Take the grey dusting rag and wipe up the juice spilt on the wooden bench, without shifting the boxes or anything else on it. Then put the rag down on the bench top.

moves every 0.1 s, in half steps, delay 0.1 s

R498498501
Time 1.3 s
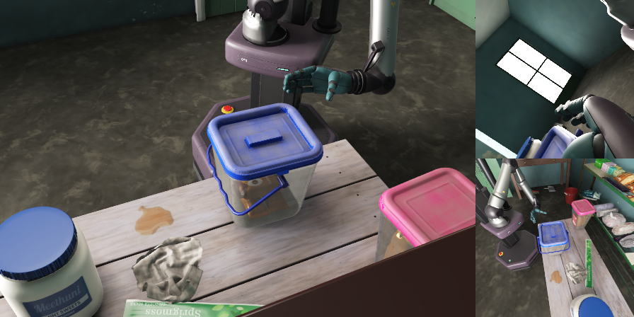C544 R547667487443488419419495558096t515488623i521606624m504606625r487607622l472604602e591596542

R492480497498500494500
R479452492495502486500
R463424485492506473500
R446408481488508462500
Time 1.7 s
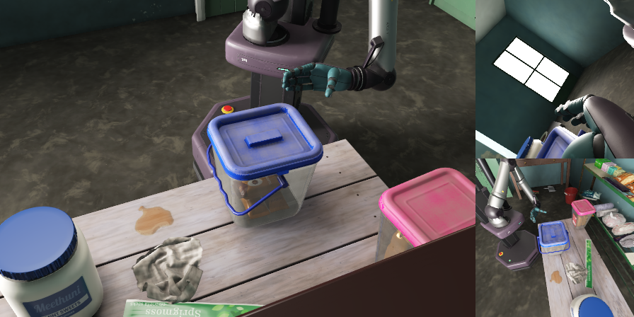C544 R545661486442490420419502559096t515488623i521606624m504606625r487607622l472604602e585589543

R433406478485510455500
R425416478483512454500
R423430479482514452500
R425444478480516453500
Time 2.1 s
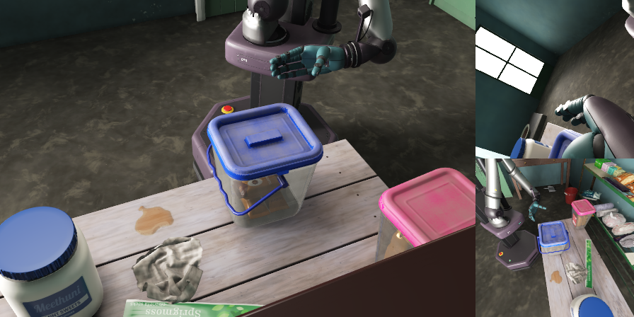C544 R533647482435499424427527562096t515488623i521606624m504606625r487607622l472604602e564572547

R426454479480516453500
R428462478480518456500
R429470477480518456500
R434474476479520457500
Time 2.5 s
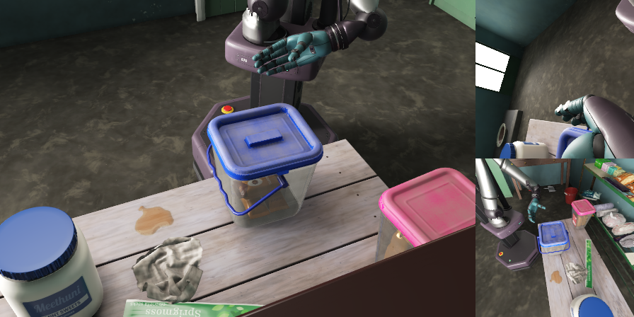C544 R521641479429508430443551564096t515488623i521606624m504606625r487607622l472604602e547564552

R436478476476522457500
R438480475476522457500
R439484473477522459500
R439484473477522459500
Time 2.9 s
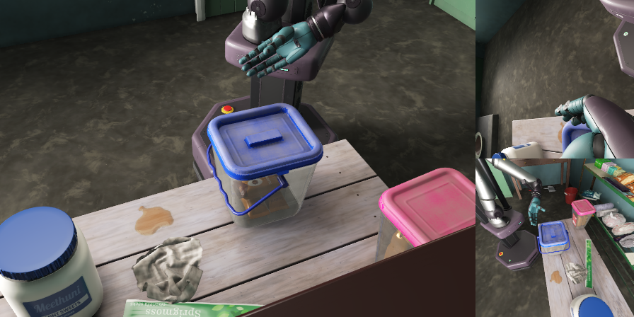C544 R511638475424518438466570562096t515488623i521606624m504606625r487607622l472604602e537561555

R441486472476524460500
R442488471476524460500m500499500
R445490468474526461500
R447492467474526461500t500501500i500499500r500499500l500499500
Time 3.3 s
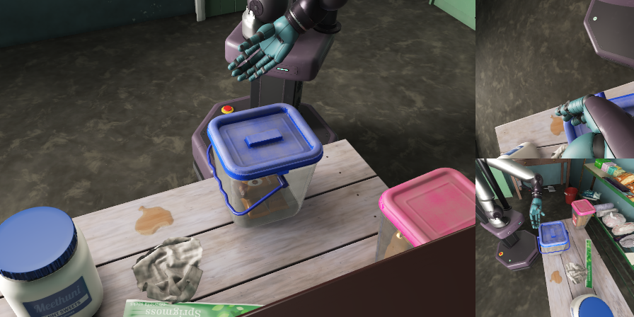C544 R502637470421527446491583555096t515488623i521606624m504606625r487607622l472604602e532561557

R447494467474526461500t500504501i500498501
R447496464476526460500t500509502i500496501m500497500
R449498462476526460500t500506502i500497501m500498500
R449502460477526462500t500502501m500498500r500499500l500500501
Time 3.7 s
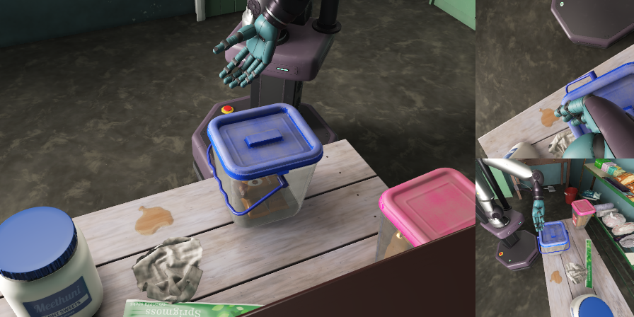C544 R493637465420538453518589542093t515495625i521602625m504604625r487606622l472603602e531561556

R450506458476526463500t500496499i500501500e515506468
R452510457477524462500r500498500l500499501
R455514454476524460500
R454516453476524460500t500499500i500499500m500499500l500499501
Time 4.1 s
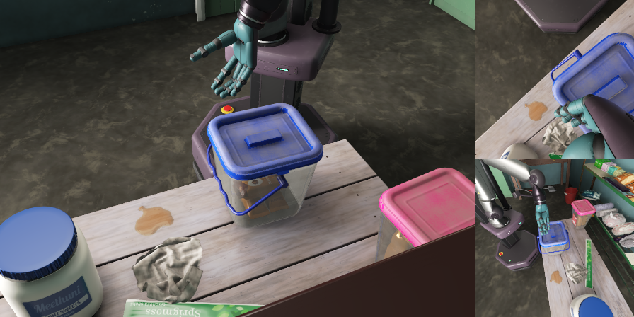C544 R486639458423549459542587526096t515491624i521603625m504603625r488604622l472603603e533562550

R455522452476526460500r500499500
R457526450477526459500t500501500m500499500r500499500l500499501
R459530450480524459500
R461534452479524457500t500501500i500499500m500499500r500499500
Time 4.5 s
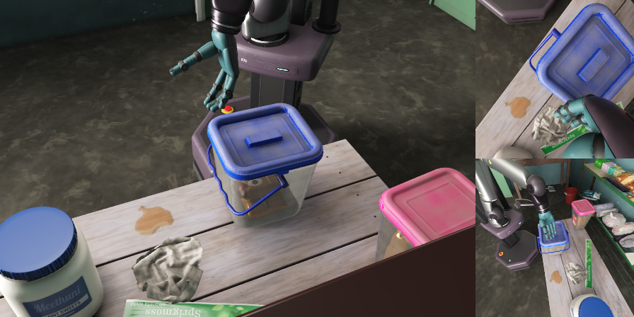C544 R479643450430561463563577508095t515492624i521602625m504602625r488603622l472601604e533564540

R464538452479524457500r500499500
R465540454479524457500t500501500i500499500m500498500r500498500l500499501
R468540454479524457500r500499500
R469542455479524457500t500502500i500499500r500499500l500501500
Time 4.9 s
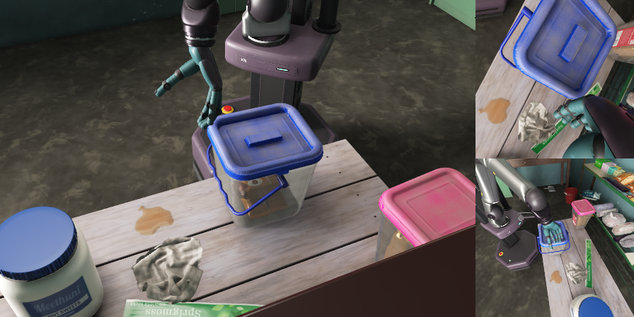C544 R474650442441573464580560490092t515493624i521600625m504601625r488601622l472600605e528567529

R472544456480524459500t500501500m500499500r500499500l500499500
R473544457480524459500t500501500i500499500m500499500e454528444
R474544459482526458500m500499500r500499500e453530446
R476544460482526458500t500501500i500499500m500499500r500499500l500500501e449532451
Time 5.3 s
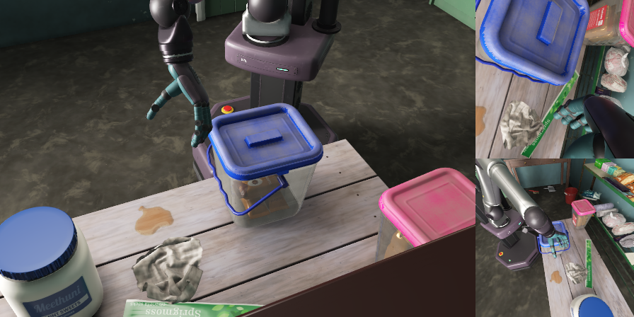C544 R470658434454581464589538473090t515494624i521599625m504600625r488600622l472599605e520572521

R477544462482526458500m500499500r500499500l501498501e445534455
R477544462482526458500r500499500
R480544462483526456500l500499501
R481544463484526458500l499501500
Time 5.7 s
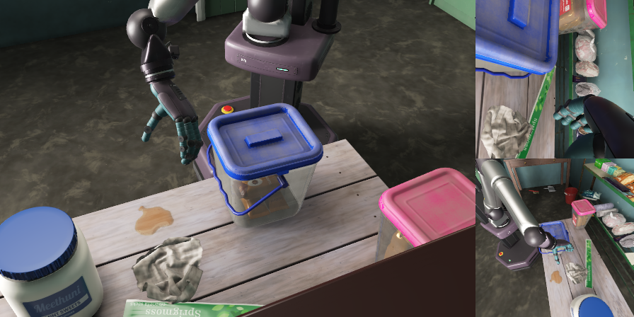C544 R467665427469587461589513457088t515495624i521598625m504599625r488599622l473598606e511577514

R483544465486526457500
R482544468487528458500
R482542468489528457500
R484544469492530457500
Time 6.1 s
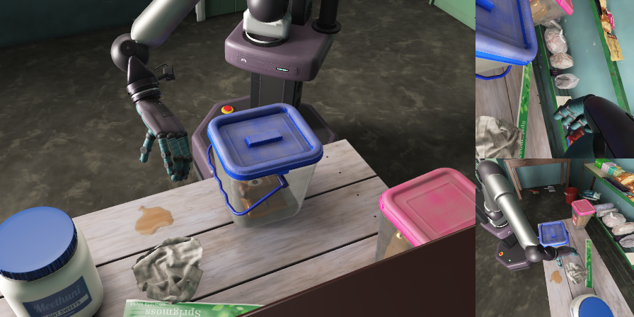C544 R465673421484590459582488444088t515495624i521598625m504599625r488599622l472599605e502583509

R485544471492528457500
R486546472494528457500e455548470
R488548474496528456500
R490548474500528455500
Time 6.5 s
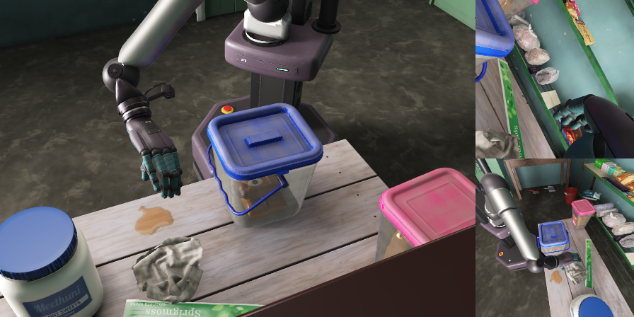C544 R463680416500590457566468432088t515495624i521598625m504599625r488599622l472599605e494591504

R492550475503528455500
R493550477506528455500
R494552478509526455500
R496554480510526457500
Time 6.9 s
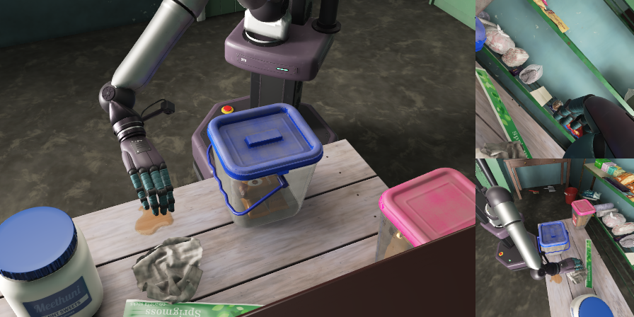C544 R463689412516589458545456423088t515495624i521598625m504599625r488599622l472599605e488599501

R499554480513524457500
R500556482516524457500
R501552483518520460500
R502544487516518467500
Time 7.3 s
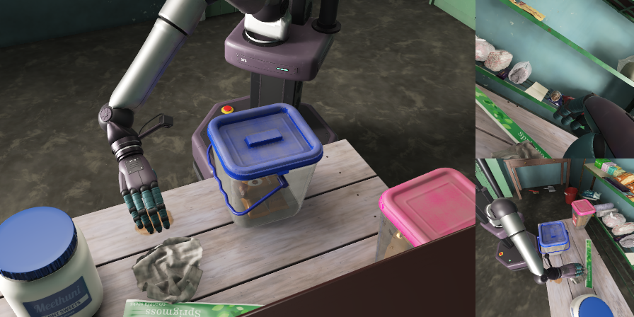C544 R463698409533587463523454414088t515495624i521598625m504599625r488599622l472599605e483608497

R501532492512512477500
R500518497507508486500
hold
hold
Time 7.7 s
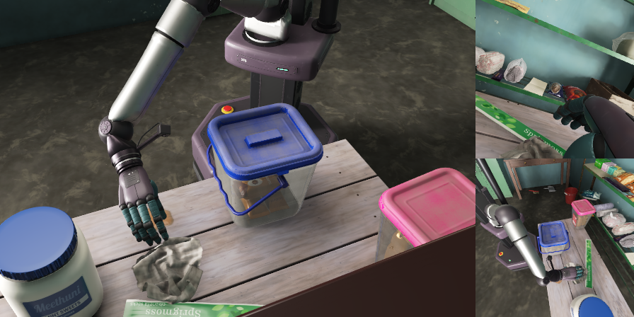C544 R463702408540585465514457411088t515495624i521598625m504599625r488599622l472599605e481612496

hold
hold
hold
hold
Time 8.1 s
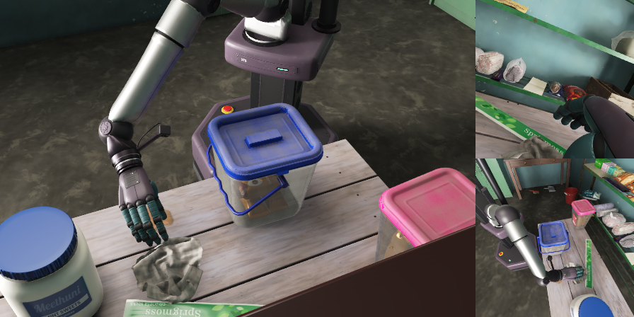C544 R463702408540585465513457411088t515495624i521598625m504599625r488599622l472599605e481612496

R501496502
hold
hold
hold
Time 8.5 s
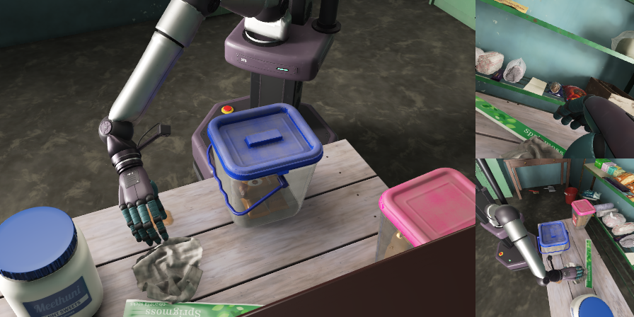C544 R463702408540585465514457411088t515495624i521598625m504599625r488599622l472599605e481612496

hold
R501502502503502497500
R503508500505506493500
R505518496509512486500e506512492
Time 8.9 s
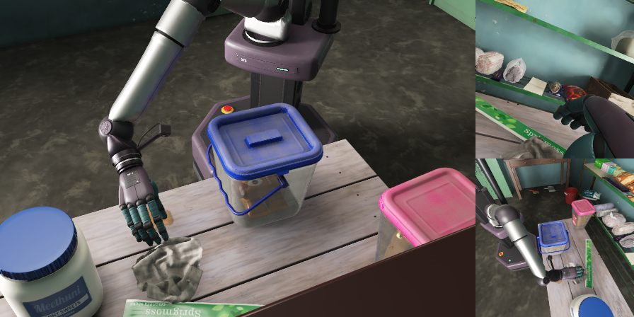C544 R464702408541585466512458410088t515495624i521598625m504599625r488599622l472599605e481612496

R506528495513520481500e506516489
R509536492516524476500e509520486
R510540494519528473500e505520488
R512544492519528473500
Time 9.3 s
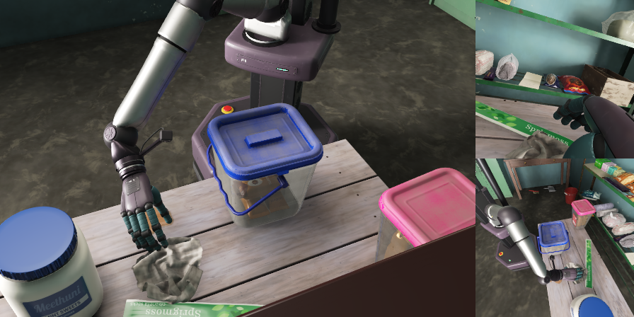C544 R465708407547582468496465406088t515495624i521598625m504599625r488599622l472599605e482615494

R512544492520528472500
R512544492519528473500
R510548494517526474500
R506552495514522480500
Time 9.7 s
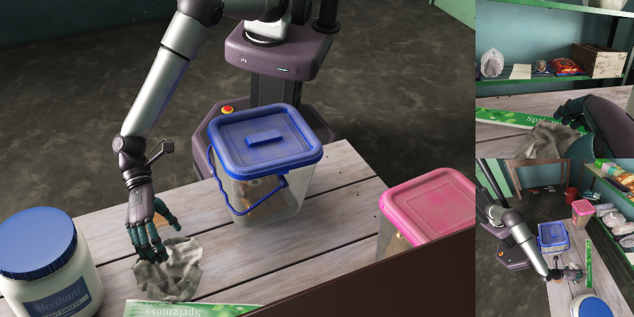C544 R467715406555578468477478405088t515495624i521598625m504599625r488599622l472599605e483619493

R505558496511516485500
R504558499
R503556500
R501546502
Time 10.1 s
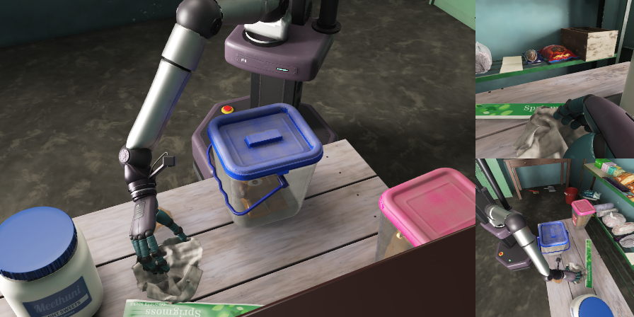C544 R468724405557575468469484406088t515495624i521598625m504599625r488599622l472599605e481625491

R498538501
R498526501
R500518503
R501510502
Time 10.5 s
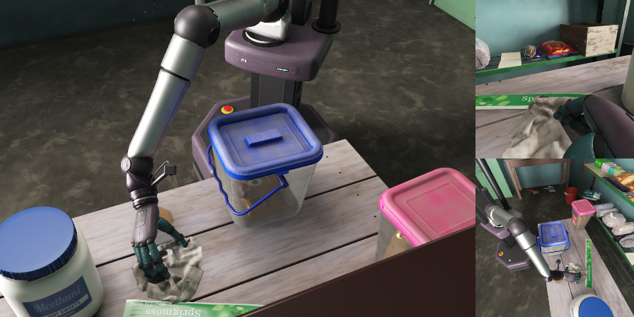C544 R468729405557575468469484406089t517495624i521598625m504599625r488599622l472599605e480629491

Rt497501500
hold
Rt495501500
R504506502
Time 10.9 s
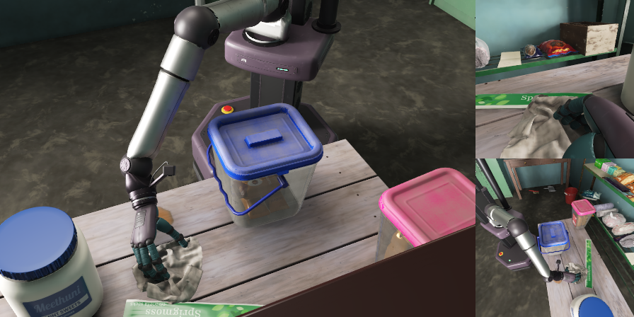C544 R467729405558575469469485406089t518495624i521598625m504599625r488599622l472599605e480630490

Rt494501500
Rt496505501i500498500m500499500r500494500l501496502
Rt497510501i500496501m500498500
Rt498519501i500492501m500495500
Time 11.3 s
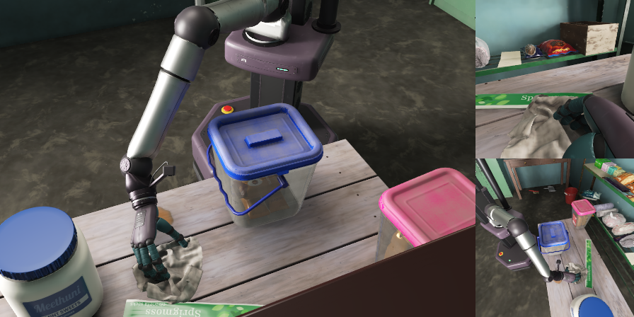C544 R468729405558576469469485406087t518495624i521597626m504598625r488596621l472596607e480630490

R504506502496500501500t498531500i500486501m500492500
R503504503t499538496i500481500m500489500r499496500l500498501
R503504503496498501500t499529495i500483499m500489500r499492500l500494502
R503502503497498503500t500518494i500484497m500485499r499482501l500485502
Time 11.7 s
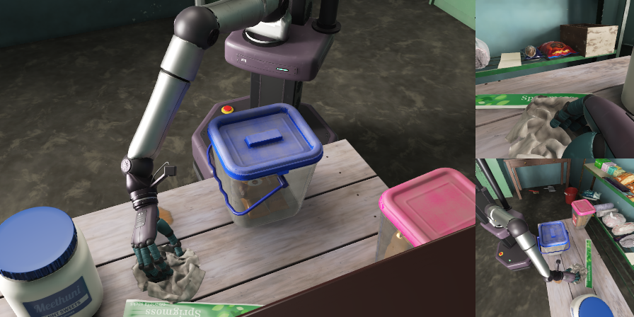C544 R468730405557575467469482406033t517534622i521577626m504587625r488594621l473593608e480630491

R503500503497496503500t499505498i500488498m500484499r499476501l500480501e505506496
R504502505497496503500t499498500i500494499m500489499r499481501l500486500
R504504505497496503500t499485504i500506501m500501500r499493500l499500500
R504506505497496503500t499476504i500514501m500509501r499502499l500507500
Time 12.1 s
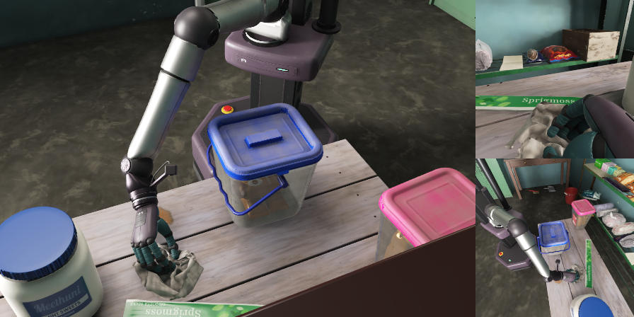C544 R468729404556575466472479406020t516535621i521568625m504573624r488579623l473575609e480630490

R502506506497496503500t499475503i500515501m500510501r499505499l500510500
R501504504496496501500t499486501i500507500m500504500r499501499l500504500
R501504504496496501500
R503504503494496502500t497497500i500496500m500496500r500496500l500497500
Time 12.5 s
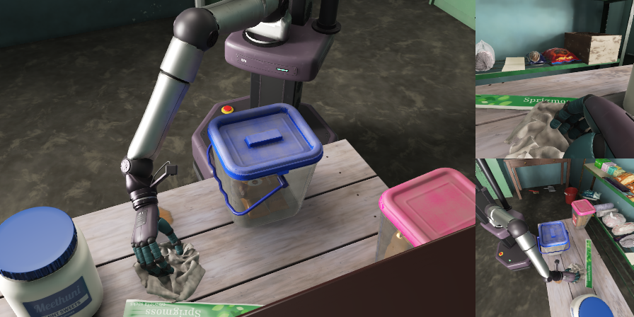C544 R468729405556575465474476406048t518518624i521581625m504581625r487581621l472583610e480631491

R503504503495496504500t497503500i500499500m500500501r500495500l500495500
R503504503495496504500t498512499i500495500m500498500
R503504503494496505500t499523496i500490499m500496499
R503504503493496504500t500532490i500483497m500491498r500497500l500498500
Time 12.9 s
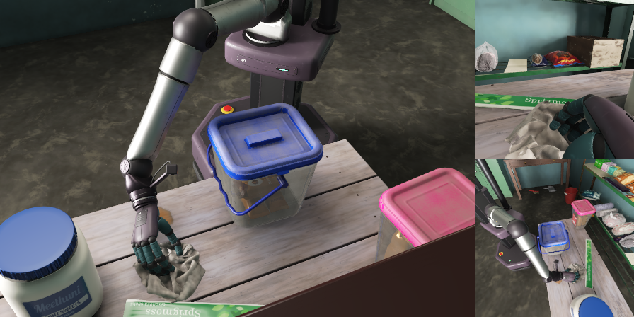C544 R468730405555576464476473407033t517528623i521575625m504578625r488577621l473579609e479632491

R503502503493496504500t502528489i500483496m500490498r500495501l500496500
R503502503493496504500t501518493i500487497m500490499r500492501l500493500
R503502503494496505500t500503500i500495499r500490500l500492500
R503502503494496505500t499499502m500496500l500493500
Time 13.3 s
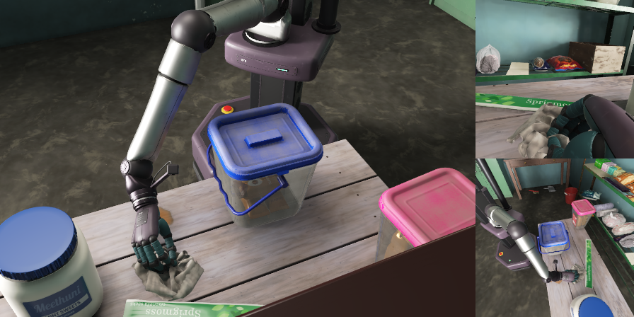C544 R468730405554575462479468408000t518551616i521563623m504567623r488573622l473572610e478632491

R503504503494496505500t499497503i499496500r500491499l500495500
R503504503494494505500t499499501i499495499m500498500l500496500
R503504503494494505500t500500501m500498500r500493500l500497500
R503504503492494507500t501509496i500492497m500495499r500494500l500497500
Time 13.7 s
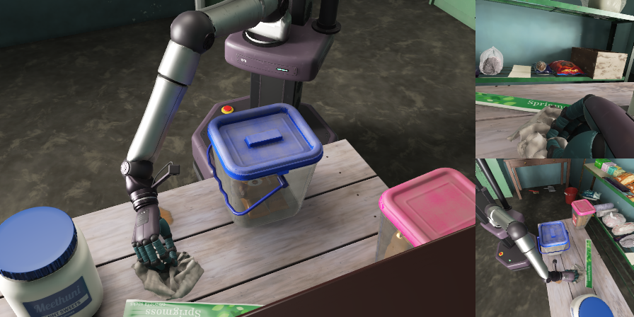C544 R468730405552576460483464408000t516548618i520561623m504565623r488568622l473566610e478633491

R503504503492496507500r500494499
R503504503494496505500t502515493i500488496m500495499
R504504505494496505500t502516492i500487496m500495499r500494499l500499500
R501502504494494505500t502517491i499486495l500498500
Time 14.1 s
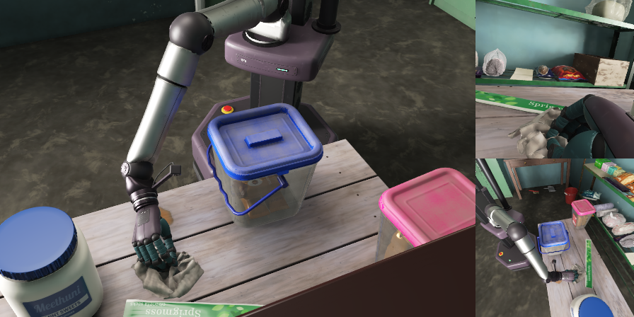C544 R468730405550576458486460410000t517550618i521562624m504561623r488566622l473564610e477634492

R501502504494494505500i499484495m500495499r500494499
R503502503494494505500t502517491r500494499l500498500
R503500503494496505500m501495498l500498500
Rt503518490i499483494m501495498r500494499l500498500
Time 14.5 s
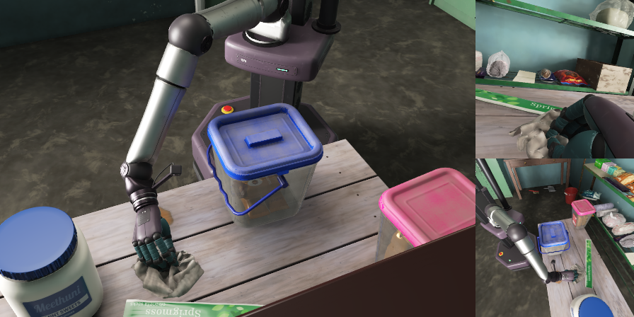C544 R468730405549576457490456411000t516551619i521562625m504560623r488563622l473562610e476635492

Rt503518490m501494498l500498500
R503496503498498501500m500494498
R503490503498498501500t503519489i499482493
R501476504497496503500m500493497r500496500l500499500
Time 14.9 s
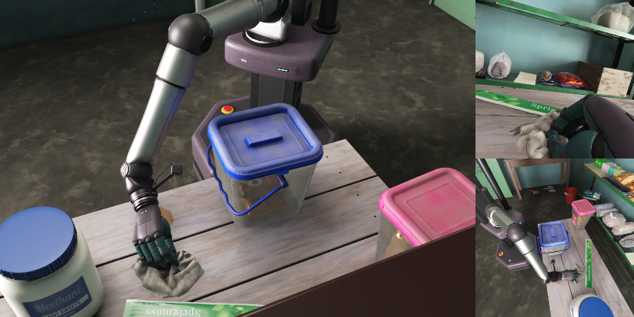C544 R468730405549576456492454411000t517551619i521562625m504559624r488559622l473560609e476635492

R498458507497494505500t502516491i499483494m500494498r500498500
R493440517492490509500t501509496i499487496m500497499
R489426530491486514500t500502500i499491498m500499500e503440513
R486422544489484515500r500499500e502436517
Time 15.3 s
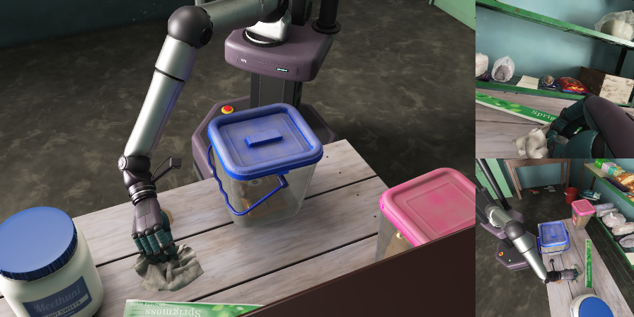C544 R467722407547576456498451413000t516551619i521562625m503559624r488557622l473559609e476628493

R482426553489484515500t500503499l499499500
R484438551492486512500t501504499i500490497m501498499
R486454542494488511500t501508497i500488496m501497499
R492470528t501506497i500489496
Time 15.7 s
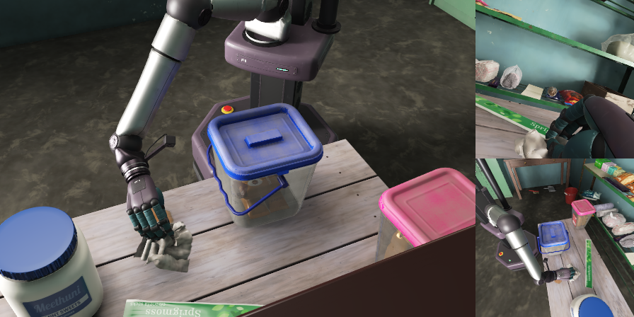C544 R465711415545578456509447416000t517550620i522562626m504559624r488556622l472558609e476618497

R496486517t500504498i499490496r500499500l500499500
Ri499490497
hold
hold
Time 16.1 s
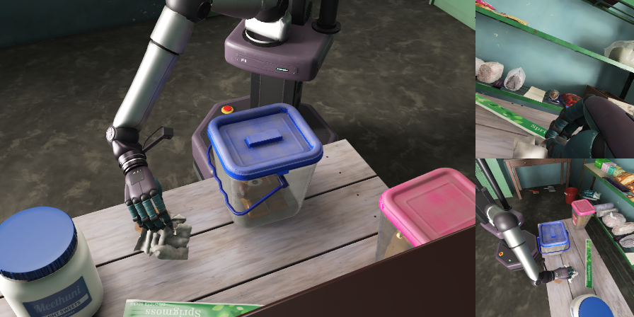C544 R464710417544578456511447416000t517550620i522561626m504559624r488555622l472557609e476617498

Rm500498499
hold
hold
hold
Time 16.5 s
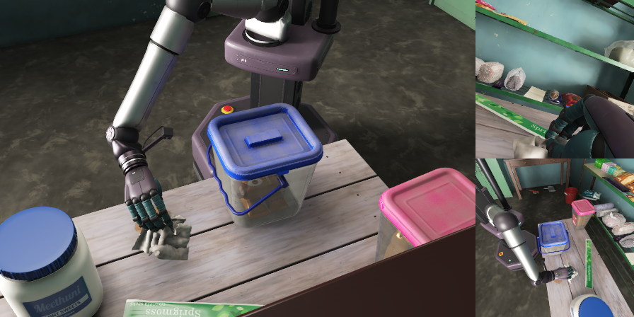C544 R464710417544578456511447416000t517550620i522561626m504559624r488555622l472557609e476617498

hold
hold
R498510510497496503500
R493524522494492508500
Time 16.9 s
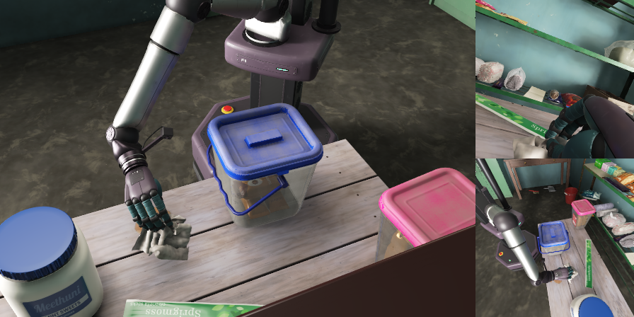C544 R464710417544578456511447416000t517550620i522561626m504559624r488555622l472557609e476617498

R487550540491486514500
R485568556487480519500
R493582568487480519500
R508582576489482518500e474552501
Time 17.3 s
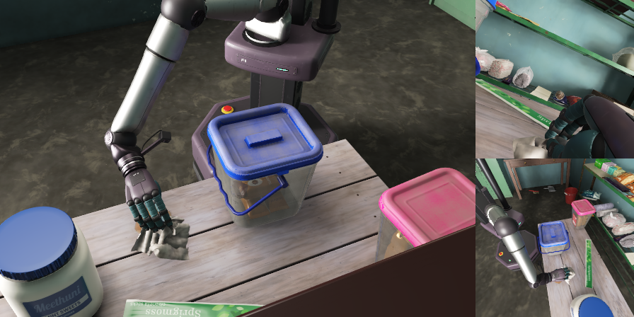C544 R462720425541579455524443421000t516550620i522561626m504559624r488555622l472557609e471624498

R531570582491488511500e487530501
R545554591495492507500e493514501
R536534599
R512518601
